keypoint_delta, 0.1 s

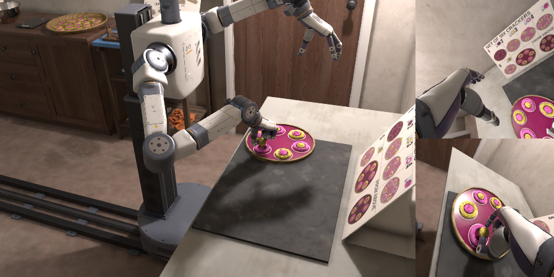R 154 852 1262, 0 100 0, 79 0 61, 14, tips 18 26 107, 17 66 108, 6 45 62, -10 43 56, -22 41 51. L 340 539 1306, 0 100 0, -93 0 38, 96, tips 15 12 123, 21 -106 124, 4 -106 125, -13 -107 122, -28 -104 102. Base. Camera 894, -3 54 84, 100 6 0

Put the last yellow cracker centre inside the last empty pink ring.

R500512501511500508488500491t500504498i501494498m500499501r500499500l501500500 L500500500 B500500500
